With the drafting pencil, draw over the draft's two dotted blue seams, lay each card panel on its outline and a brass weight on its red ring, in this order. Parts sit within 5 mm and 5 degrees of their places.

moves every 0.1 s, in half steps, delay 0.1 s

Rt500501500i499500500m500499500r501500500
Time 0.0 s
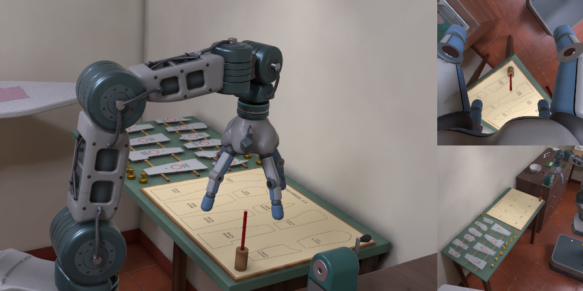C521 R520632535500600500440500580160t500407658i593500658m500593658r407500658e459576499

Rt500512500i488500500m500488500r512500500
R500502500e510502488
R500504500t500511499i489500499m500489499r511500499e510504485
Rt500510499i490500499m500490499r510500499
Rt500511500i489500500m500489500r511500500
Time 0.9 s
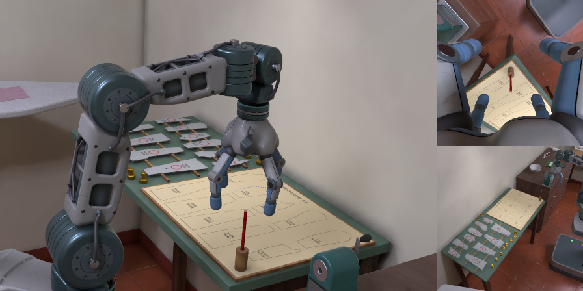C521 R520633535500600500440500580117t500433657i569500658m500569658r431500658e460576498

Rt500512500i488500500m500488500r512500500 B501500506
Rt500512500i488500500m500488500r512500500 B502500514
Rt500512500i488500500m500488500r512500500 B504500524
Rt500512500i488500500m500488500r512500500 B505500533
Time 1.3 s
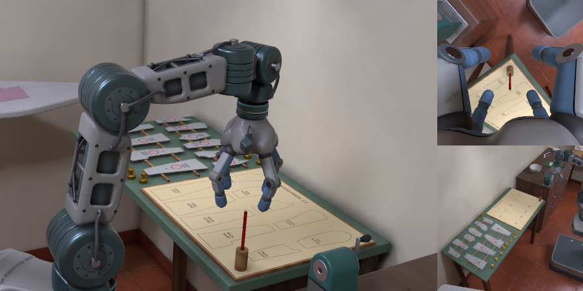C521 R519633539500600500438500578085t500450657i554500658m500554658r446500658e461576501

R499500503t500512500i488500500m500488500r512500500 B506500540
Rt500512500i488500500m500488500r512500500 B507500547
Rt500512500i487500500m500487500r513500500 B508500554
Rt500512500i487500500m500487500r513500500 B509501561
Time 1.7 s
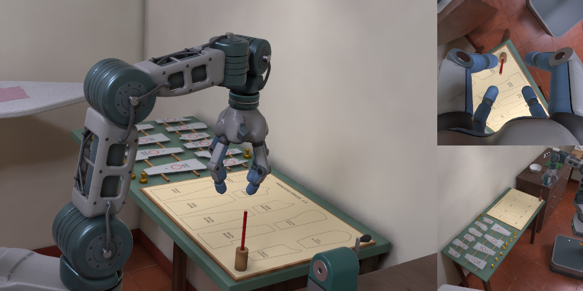C521 R515633553500600500430500571060t500463658i542500658m500542658r458500658e462576508

Rt500505500i487500500m500487500r513500500 B510501566
Rt500505500i494500500m500494500r506500500 B511501570
Ri494500500m500494500r506500500 B511501573
R499498503t500506498i494500497m500494497r506500497 B512501576
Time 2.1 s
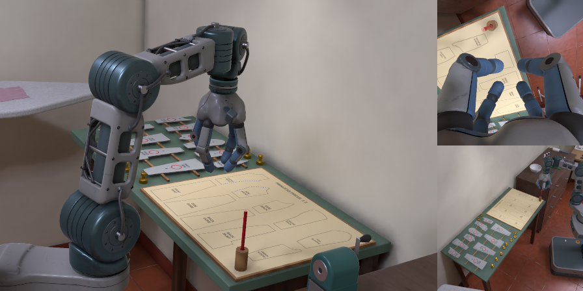C521 R505633579500600500417500555036t500473658i528500658m500528658r472500658e461576524

Rt500501500i498500500m500498500r502500500 B512501578
Ri499500500m500499500r501500500 B512501580
R499500498m500501501 B512501580
B512501578
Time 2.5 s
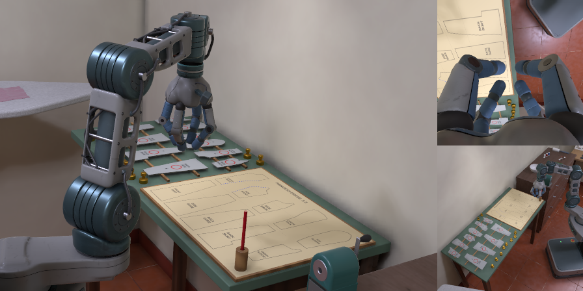C521 R486633607500600500406500533029t500476657i524500657m500524657r476500657e457576543

B512501576
B511501573
B511501569
B510501564
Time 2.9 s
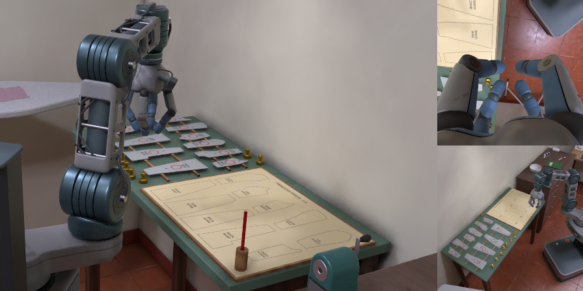C521 R461633628500600500401500510030t500476657i525500657m500525657r475500657e448576559

B509501559
R502500499 B508501553
B507501546
B506501538
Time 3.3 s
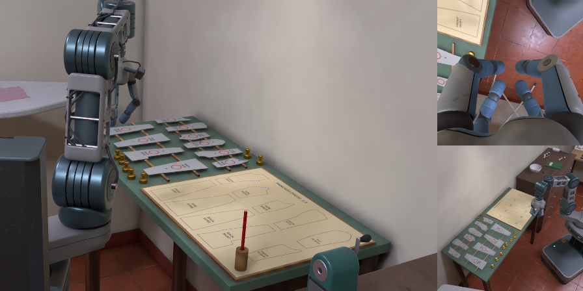C521 R438633640500600500400500491030t500476658i525500657m500525657r475500657e438576570

B505500530
R502500499 B503500522
B502500514
R504500498
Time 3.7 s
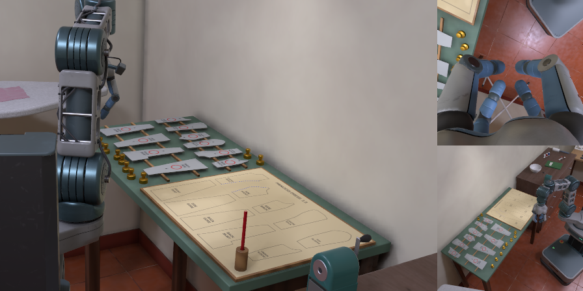C521 R426633645500600500402500482030t500476658i525500657m500525657r475500657e433576575

hold
hold
hold
hold
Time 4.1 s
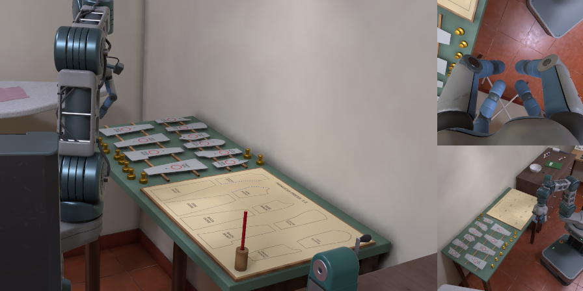C521 R425633645500600500402500481030t500476658i525500657m500525657r476500657e432576576

B502500500
B509500501
B519500501
B529500501
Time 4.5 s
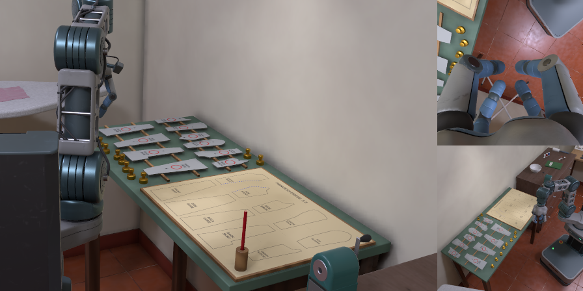C521 R424632648500600500402500480030t500476658i525500657m500525657r476500657e432576577

B538500501
B545500501
B552500502
B558500502
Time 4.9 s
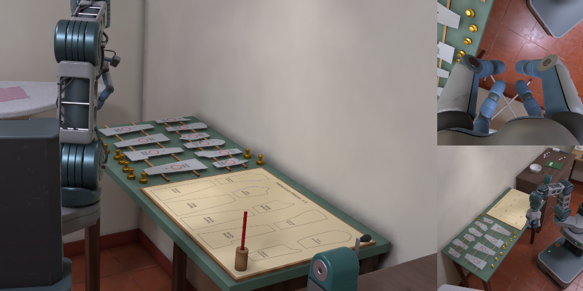C521 R420633666500600500402500480030t500476658i525500657m500525657r476500657e428576593

B562500503
B564500503
B566500504
B566500504
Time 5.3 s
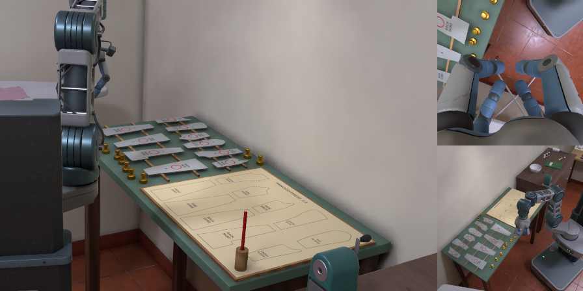C521 R413633693500600500402500479030t500476658i525500657m500525657r476500657e422576620

B564500504
B561500503
B556500503
B550500503
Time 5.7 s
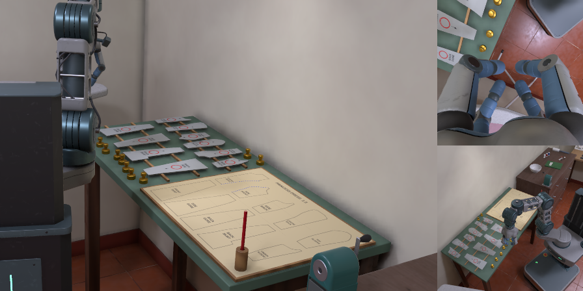C521 R405633721500600500402500478030t500476658i525500657m500525657r476500657e415576649

B543500503
B535500502
B526500501
B517500501
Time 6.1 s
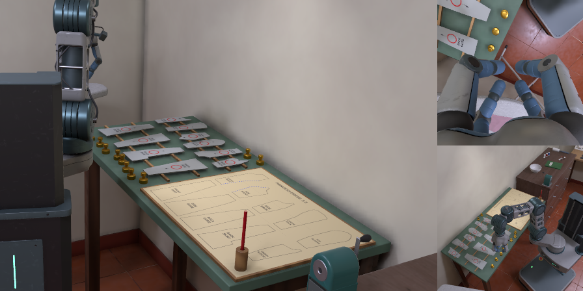C521 R400633739500600500403500477030t500476658i525500657m500525657r476500657e411576668

hold
B502500497
B501500490
B503500480
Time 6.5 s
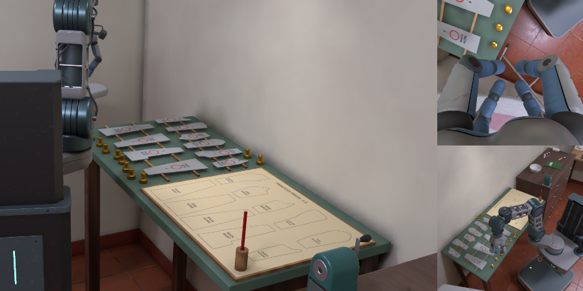C521 R400632742500600500403500478030t500476658i525500657m500525657r476500657e409576672

B505500472
R502500499 B507500465
B508500459
B509500452
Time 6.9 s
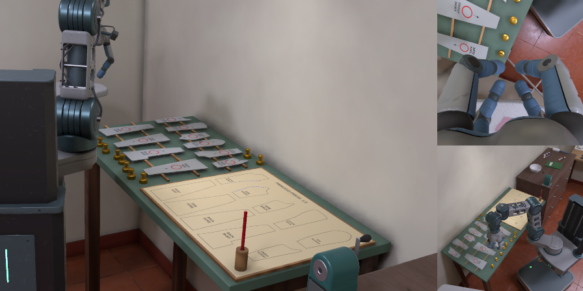C521 R411632742500600500401500487030t500476658i525500657m500525657r476500657e414576672

R502500499 B510500445
B512499440
B513499435
R501502502 B513499431
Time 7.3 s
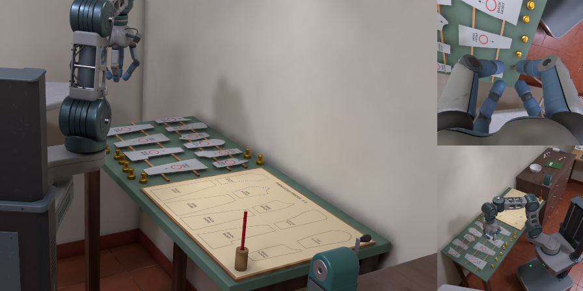C521 R433632741500600500400500504030t500476658i525500657m500525657r476500657e422576671

B514499427
R502500499 B515499423
B515499421
B515499419
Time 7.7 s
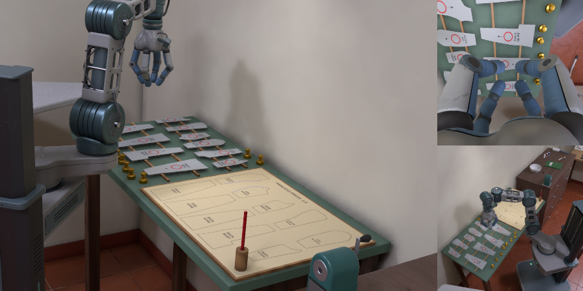C521 R460633733500600500404500527030t500476658i525500657m500525657r476500657e433576668

B516499419
B516499419
B515499420
B515499421
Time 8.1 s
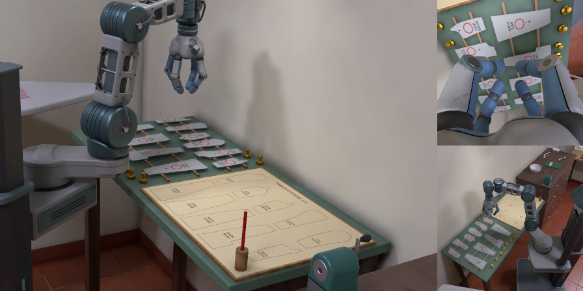C521 R486633718500600500413500550030t500476658i525500657m500525657r476500657e444576661

B515499424
B514499427
B513499431
B512499436
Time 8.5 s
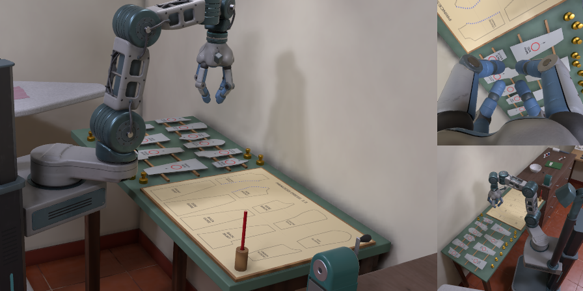C521 R506633698500600500427500569030t500476658i525500657m500525657r476500657e453576652

B511499441
B510499447
R498498501 B509499454
B508499462
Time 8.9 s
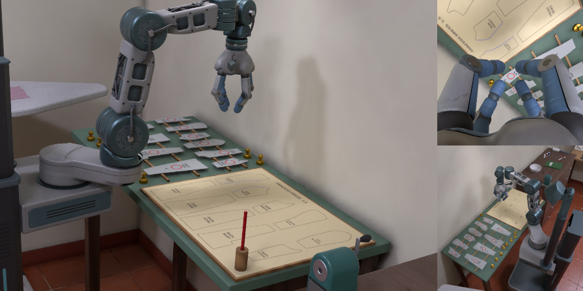C521 R518633680500600500441500581030t500476658i525500657m500525657r476500657e458576644

B507499469
B505499475
B503499483
R499498503 B502499491
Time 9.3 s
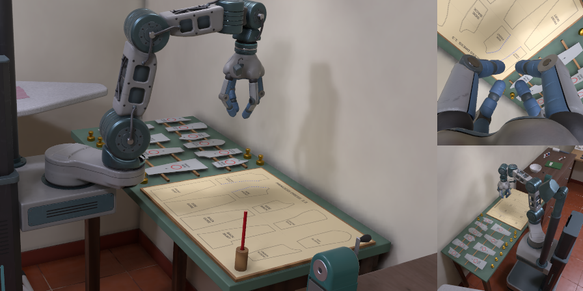C521 R523633670500600500449500586030t500476658i525500657m500525657r476500657e460576640

hold
hold
hold
B500500500
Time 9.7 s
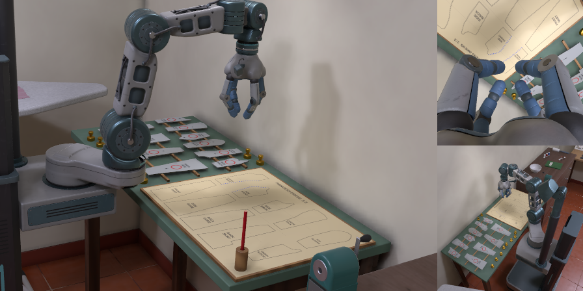C521 R524633669500600500449500586030t500476658i525500657m500525657r476500657e460576639

R505502493500502500500
R515502469500508500500
R530506437500516500500
R542510399500524500500
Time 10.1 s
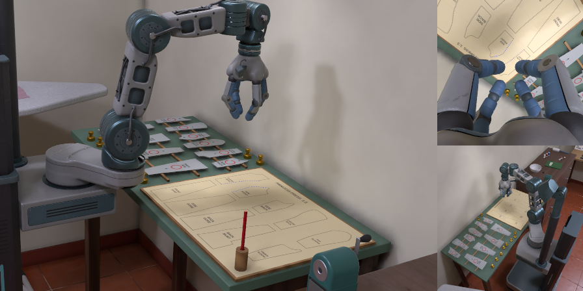C521 R526633665500600500453500588030t500476658i525500657m500525657r476500657e461577638

R548514364500532500500
R545516329500538500500e513516430
R534520303499542498500e506520418
R512522288499544498500e502526410
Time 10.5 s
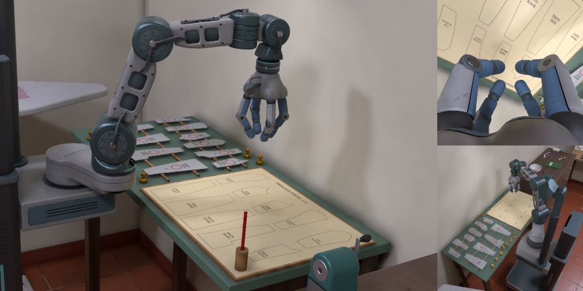C521 R535637633499600500476500597030t500476658i524500657m500525657r476500657e465579628

R495524281499546498500e498530406
R476526287499544498500e484530406
R456526306499540498500e478528412
R449524335499534498500e474524425
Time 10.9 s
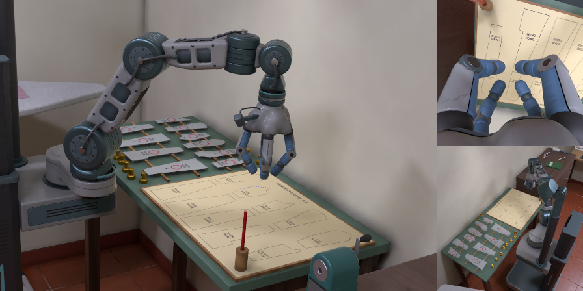C521 R533643587499600500509500600030t500476658i524500657m500525657r476500657e464584609

R453518373499526498500e474520442
R465512417499516498500e481514460
R480506458499508498500
hold
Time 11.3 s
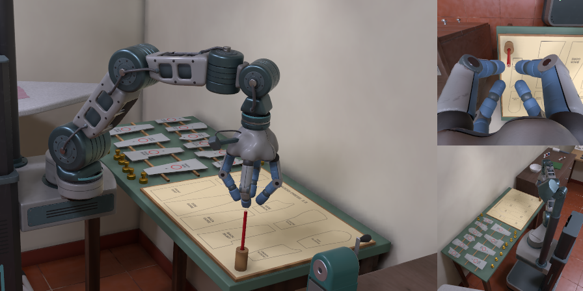C521 R523647563500600500525500597030t500476658i524500657m500525657r476500657e459588595

hold
hold
hold
R500512500
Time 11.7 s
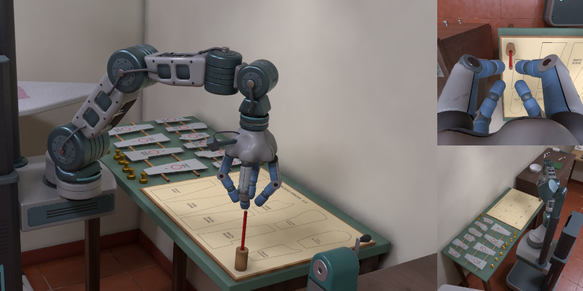C521 R523647563501600500526500597030t500476658i524500657m500525657r476500657e459589595

R500526500
R498546501
R498562501
R498572501
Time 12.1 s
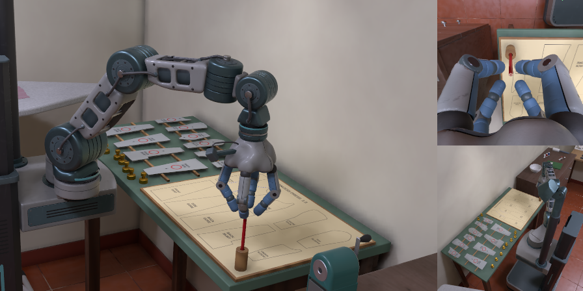C521 R523655563500600500526500597030t500476658i524500657m500525657r476500657e458589595

R500572500498500501500
R500562500
R501550502t500505500i495500500m500495500r505500500
R500534500e501512493
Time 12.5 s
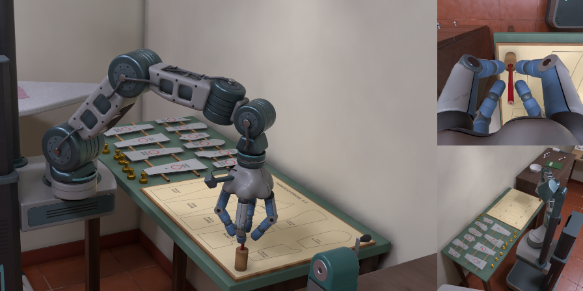C521 R523669563500600500526501597030t500476658i524500657m500525657r476500657e459591594

R500522500t500502500i498500500m500498500r502500500
R500512500t500507497i489500495m500489495r511500495
Rt500501500i499500500m500499500r501500500
Rt500506497i491500496m500491496r509500496
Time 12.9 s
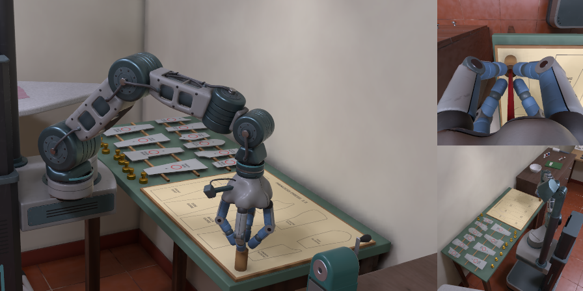C521 R523674563500600499526501597014t500483656i516500655m500516655r484500655e460593593

Rt500502501i500500502m500500502r500500502
Ri499500502m500499502r501500502
Rt500501502i500500503m500500503r500500503
Rt500503501i497500501m500497501r503500501
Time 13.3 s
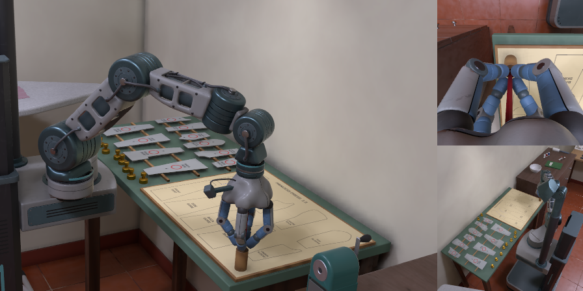C521 R523674563500600499526501597012t500485657i515500657m500516657r485500657e459593593

Rt500504500i495500500m500495500r505500500
Rt500505500i495500500m500495500r505500500
Rt500505500i495500500m500495500r505500500
Rt500506496i490500494m500490494r510500494
